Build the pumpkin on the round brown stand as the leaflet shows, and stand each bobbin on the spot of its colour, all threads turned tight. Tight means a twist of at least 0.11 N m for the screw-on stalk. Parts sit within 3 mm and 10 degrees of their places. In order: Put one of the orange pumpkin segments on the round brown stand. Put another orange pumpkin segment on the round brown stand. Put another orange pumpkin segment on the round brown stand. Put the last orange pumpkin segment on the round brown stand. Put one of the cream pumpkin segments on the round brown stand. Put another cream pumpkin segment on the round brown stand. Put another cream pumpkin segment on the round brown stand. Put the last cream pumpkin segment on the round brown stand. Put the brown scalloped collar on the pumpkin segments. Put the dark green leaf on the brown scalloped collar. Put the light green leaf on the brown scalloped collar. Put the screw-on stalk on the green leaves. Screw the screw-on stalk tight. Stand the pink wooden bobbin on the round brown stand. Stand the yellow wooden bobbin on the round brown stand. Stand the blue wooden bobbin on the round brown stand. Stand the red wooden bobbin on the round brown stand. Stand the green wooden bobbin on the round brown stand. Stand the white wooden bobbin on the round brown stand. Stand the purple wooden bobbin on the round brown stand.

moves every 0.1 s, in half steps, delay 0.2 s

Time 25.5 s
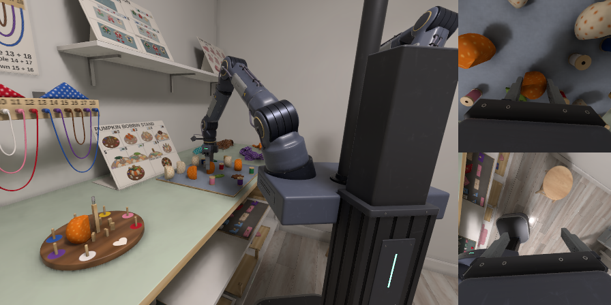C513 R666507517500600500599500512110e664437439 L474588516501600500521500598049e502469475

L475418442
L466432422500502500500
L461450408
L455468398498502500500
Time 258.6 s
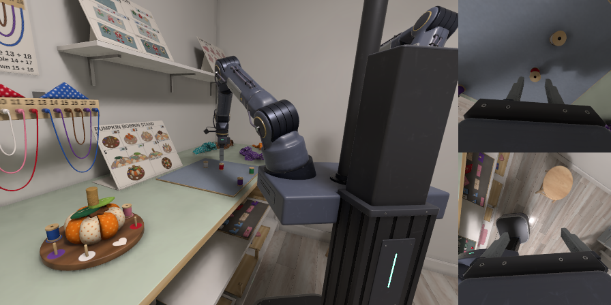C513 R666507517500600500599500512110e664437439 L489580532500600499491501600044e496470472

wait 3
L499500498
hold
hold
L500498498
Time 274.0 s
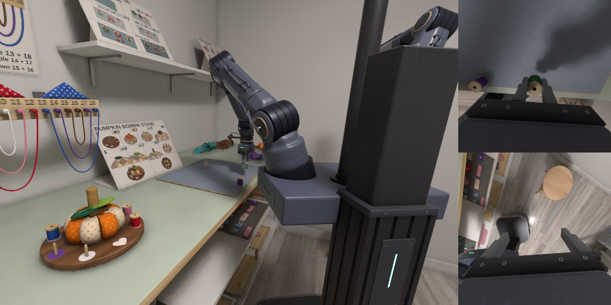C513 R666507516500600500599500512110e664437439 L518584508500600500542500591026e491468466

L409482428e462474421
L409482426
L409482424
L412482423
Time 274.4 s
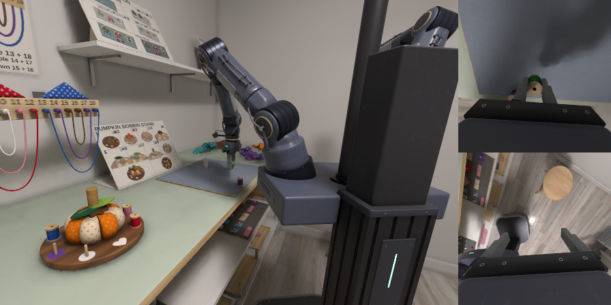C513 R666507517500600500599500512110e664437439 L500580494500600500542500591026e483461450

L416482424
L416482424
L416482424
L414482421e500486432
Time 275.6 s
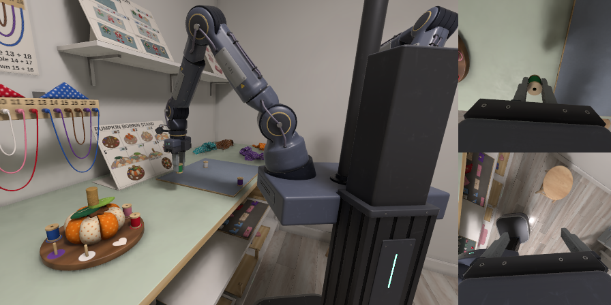C513 R666507517500600500599500512110e664437439 L448570446500600500542500591026e482450411

L420484416e488514464
L422484417e485518468
L424482417e483520469
L424482417
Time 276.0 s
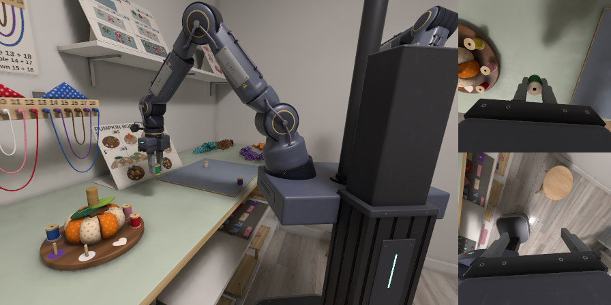C513 R666507516500600500599500512110e664437439 L431566430500600500542500591026e481452404

L420482414
L421482419
L420482416
L424486417
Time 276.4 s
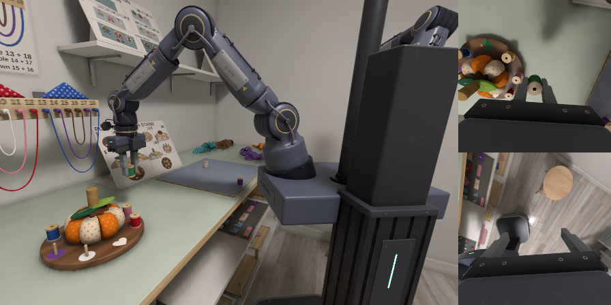C513 R666507516500600500599500512110e664437439 L415563413500600500542500591026e477457398

L424490417
L423504419
L428524425
L446558443
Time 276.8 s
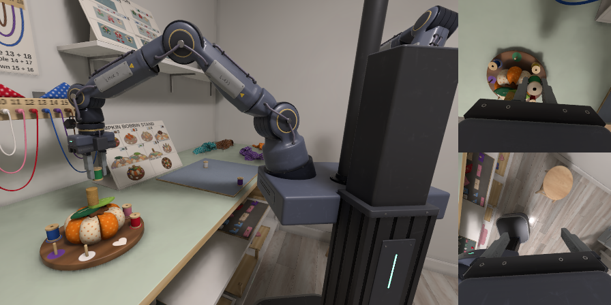C513 R666507516500600500599500512110e664437439 L398560396500600500542499591026e470466392

L467582465e467580484
L485584484e477564486
L495564495
L502534499
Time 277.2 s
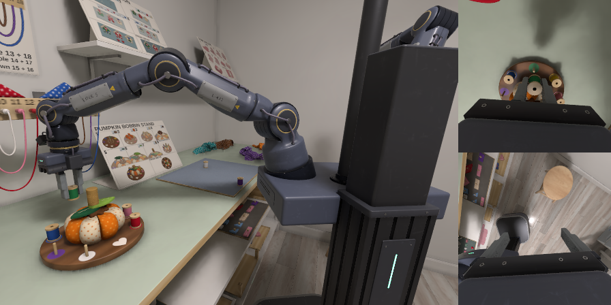C513 R666507516500600500599500512110e664437439 L388573386501600500542499591026e461483388

hold
hold
hold
hold
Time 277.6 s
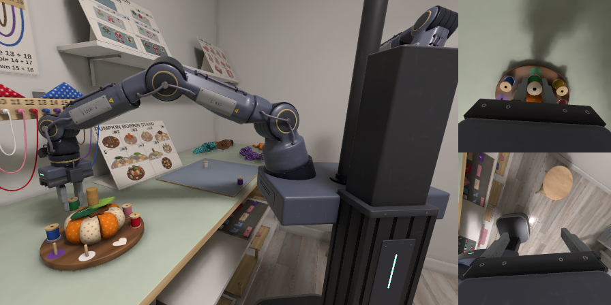C513 R666507516500600500599500512110e664437439 L388580385500600500542500591026e460489387

L502498500
L501496502
L503496503
hold
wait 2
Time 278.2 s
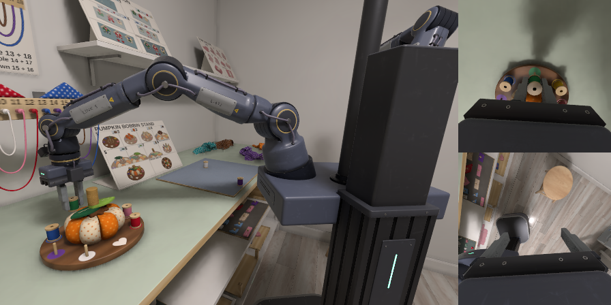C513 R666507516500600500599500512110e664437439 L388579386500600500542500591026e460488387

L500510500
L502522500
L502528500500502500500
L502524500
L502524500
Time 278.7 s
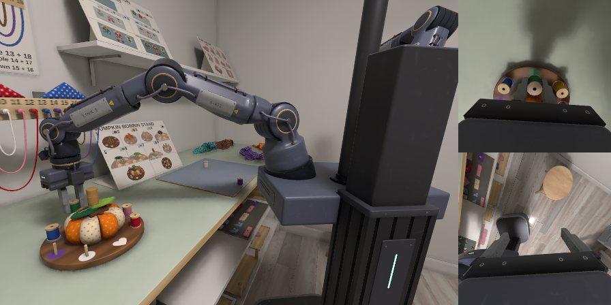C513 R666507516500600500599500512110e664437439 L388582386500600500542500591026e459490387

L502524500
L502524500
L502520499
L502512499
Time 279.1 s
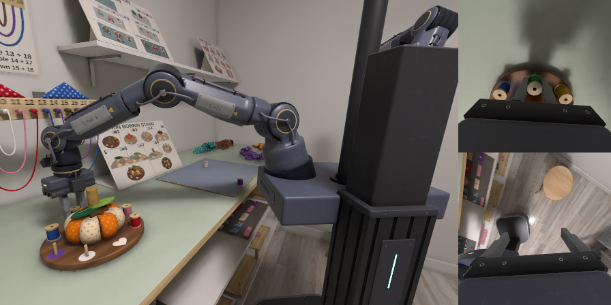C513 R666507516500600500599500512110e664437439 L388588386500600500542500591026e458493387

hold
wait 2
L502500500500500500514
hold
hold
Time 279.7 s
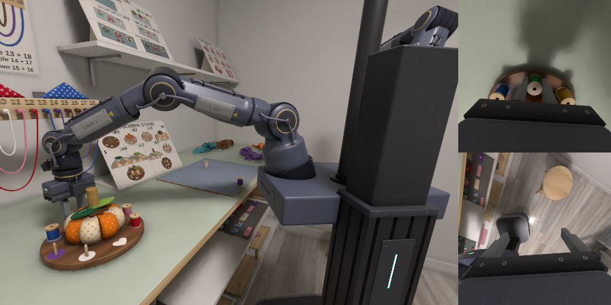C513 R666507516500600500599500512110e664437439 L388590386500600500542500591026e458495387

hold
hold
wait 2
L500464498500500500504
L502430499
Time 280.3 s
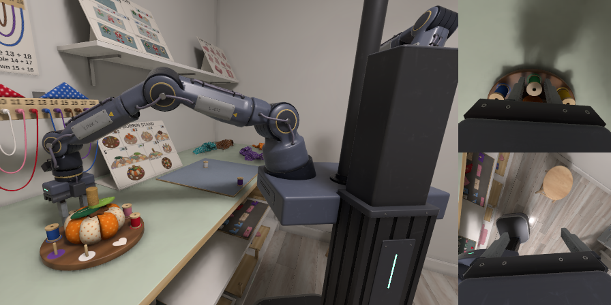C513 R666507516500600500599500512110e664437439 L388590386500600500542500591040e458495387

L503400503
L509392513
L518394535500502500500
L533416560
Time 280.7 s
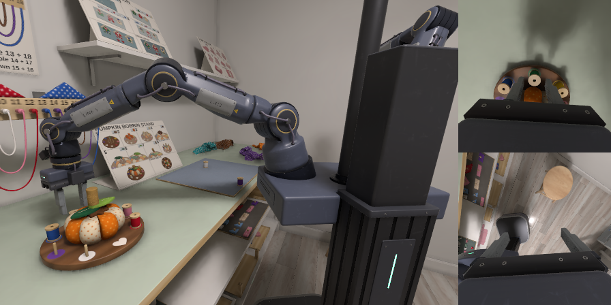C513 R666507516500600500599500512110e664437439 L388579386500600500542500591044e460487388

L545446583500504500500e531432524
L550474597500506500500
L555496604500506498500
L553506604500504498500
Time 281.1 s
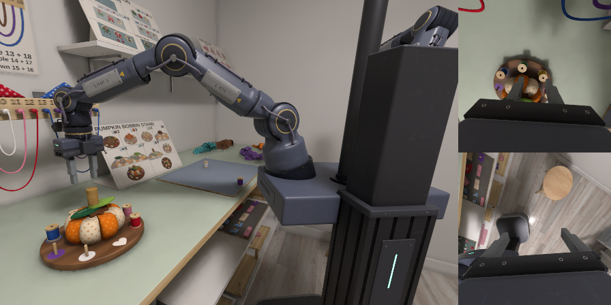C513 R666507516500600500599500512110e664437439 L394562397499600500544500590044e466472392

L555512602500504500500
L555512604502506500500
L555512602502506500500
L555514604
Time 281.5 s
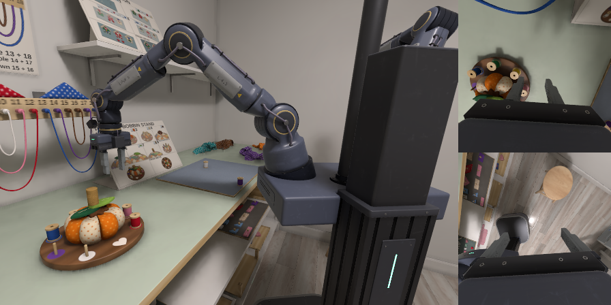C513 R666507516500600500599500512110e664437439 L405562419500600499547501588044e470464400

L555514604500504500500e498496534
L553514602500506498500
L553514604500506498500
L553512604500506500500
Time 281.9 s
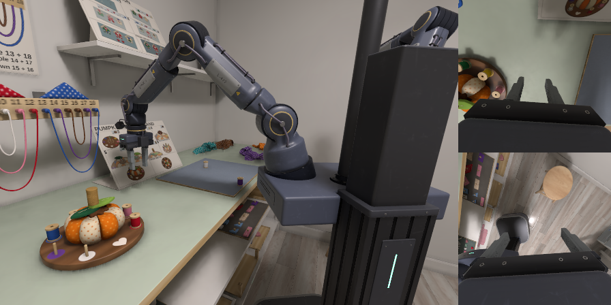C513 R666507517500600500599500512110e664437439 L416565440499600500550500587044e471461408

L555512604
L553512602502504500500
L555514604502506500500
L555512604500506500500
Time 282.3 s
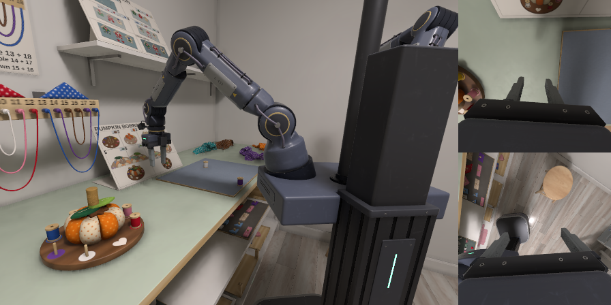C513 R666507517500600500599500512110e664437439 L426569462500600499553501585044e470462417

L553512602500506500500e492526556
L555512604
L553514604502504500500
L555514604500506500500
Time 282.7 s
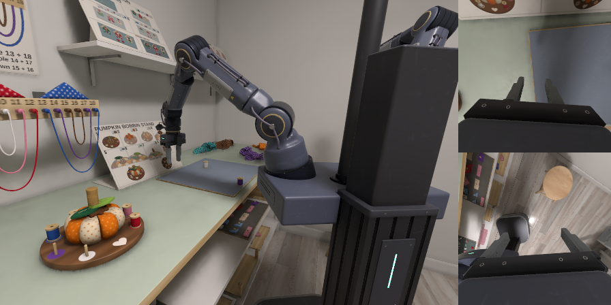C513 R666507517500600500599500512110e664437439 L437572484500600500557500582044e469466429

L555514604500506500500
L555512604500506500500
L551512601502504500500
L555512604502506500500e516548576
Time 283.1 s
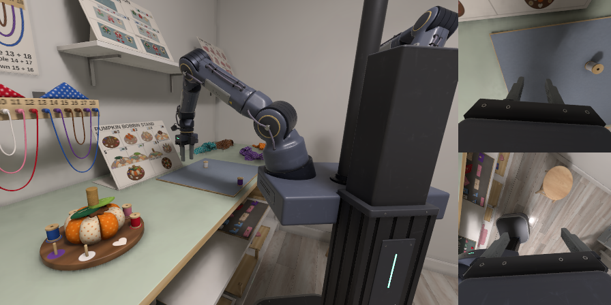C513 R666507517500600500599500512110e664437439 L448575505500600499559500580044e469473444

L553514602
L552512599502504500500
L542510580502504500500
L533506560500504500500
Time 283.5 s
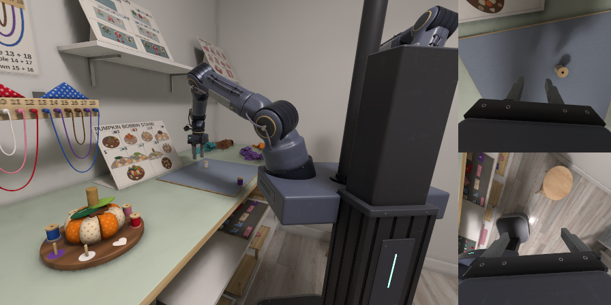C513 R666507517500600500599500512110e664437439 L459578527500600500562500578044e473482459

L517504531
hold
L500498498
hold
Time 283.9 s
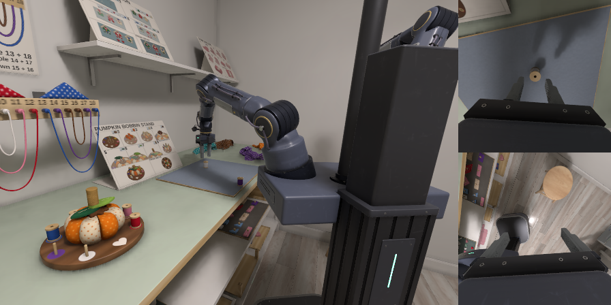C513 R666507517500600500599500512110e664437439 L466580540500600499564500577044e479489469

hold
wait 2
L501498496
hold
hold
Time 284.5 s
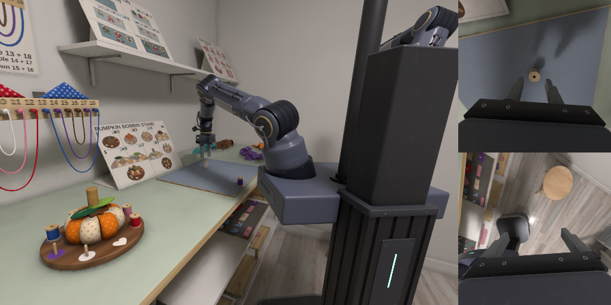C513 R666507516500600500599500512110e664437439 L466580540500600500564500577044e479489469

hold
L500518498
L501536496
L501548496
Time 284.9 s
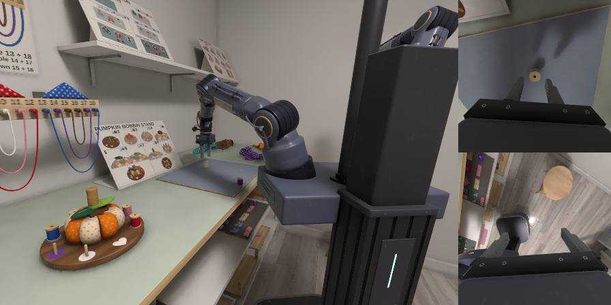C513 R666507516500600500599500512110e664437439 L466580540500600500564500577044e478489469

L500546498
L500542498
L499532498502500500500
L500518498
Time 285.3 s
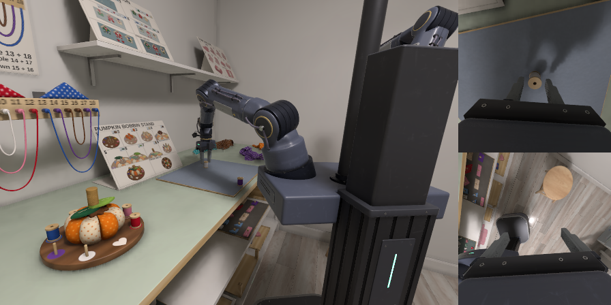C513 R666507517500600500599500512110e664437439 L466590540500600500564500577044e478494471

hold
hold
hold
L500498498500500500460
L500498498500500500460
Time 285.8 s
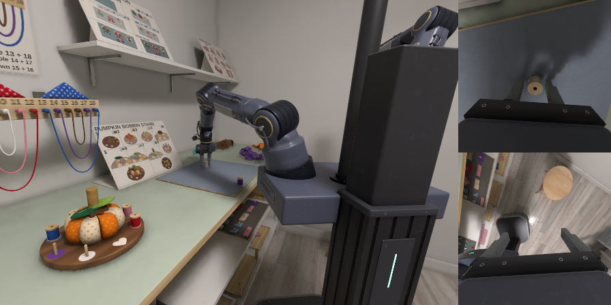C513 R666507516500600500599500512110e664437439 L466593539500600500564500577044e478496472

L500498498500500500460
hold
hold
L500498498500500500470
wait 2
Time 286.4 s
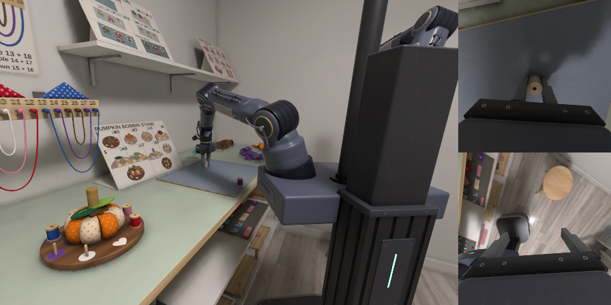C513 R666507517500600500599500512110e664437439 L466593539500600500564500577027e478496472

L500484492
L495460478e488470474
L488446450500502500500
L479450417500504500500
L476462395500504500500
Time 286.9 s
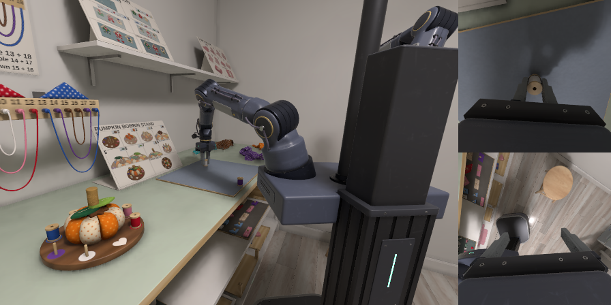C513 R666507517500600500599500512110e664437439 L465588537500600500564500577027e477493470

L474470389500504500500
L472476386498504500500
L473476384498504500500
L473478384498504500500e488452415
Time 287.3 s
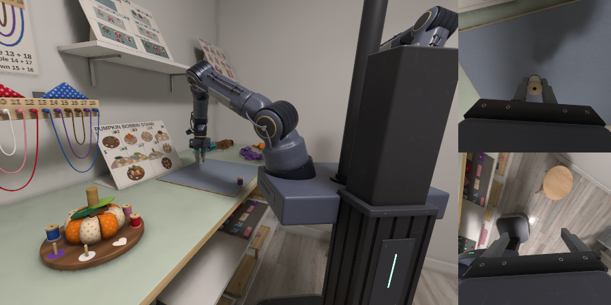C513 R666507516500600500599500512110e664437439 L460581516499600501566500575027e472479455

L473476384500506498500
L472478386
L474478387500504500500
L473478384498504500500
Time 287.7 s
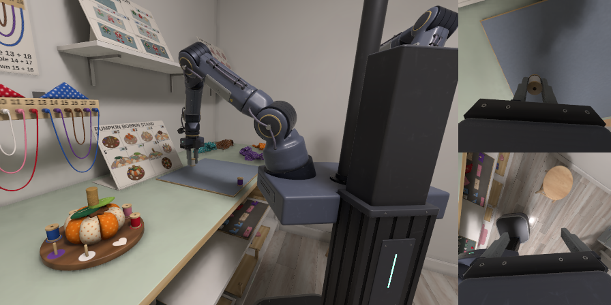C513 R666507516500600500599500512110e664437439 L454577493500600501569499572027e470468437

L472478386498506500500
L473478384
L474478389500504500500
L473476384500504500500e530468437
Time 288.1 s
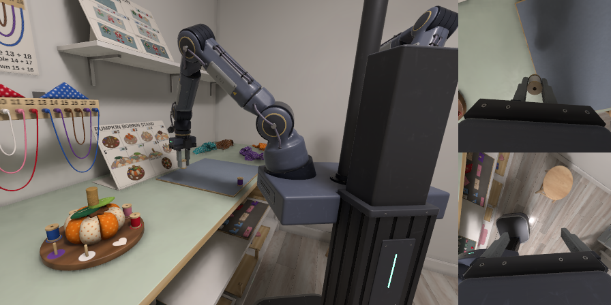C513 R666507516500600500599500512110e664437439 L448573470500600500571500570027e473459422

L472476386500504500500e530474444
L473478384500504500500e533474450
L474478387500506500500e530478460
L475478385
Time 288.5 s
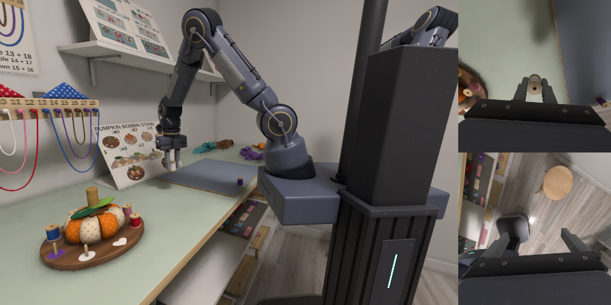C513 R666507516500600500599500512110e664437439 L443568447500600501573500568027e479452410

L474478387498504500500
L472478386498504500500
L472478386500506500500
L473478384
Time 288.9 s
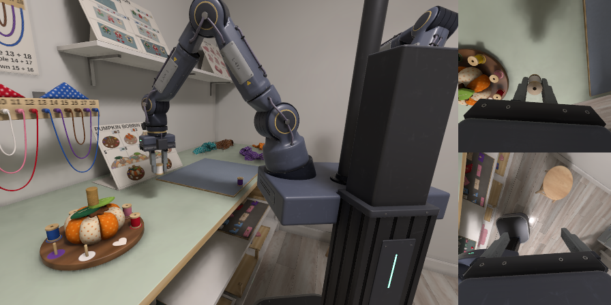C513 R666507516500600500599500512110e664437439 L437564424500600500575500566027e485448402

L474478387500504500500e507498487
L474478389500506500500e500502492
L472478388500506502500e494506492
L472480386498504501500e488510491
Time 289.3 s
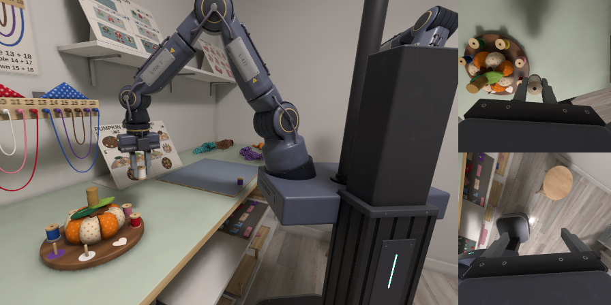C513 R666507516500600500599500512110e664437439 L431559400500600501577499563027e488447398

L475480385498504500500e482516489
L474482387500506500500e478522482
L472490386e471532476
L474510389500504500500e465542467
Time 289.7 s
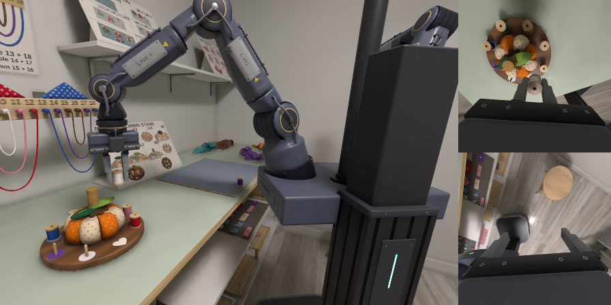C513 R666507516500600500599500512110e664437439 L426555377500600500580499560027e486449396

L477540402500504500500e462552456
L484570424498504501500e461558451
L492592459498502501500
L498594485
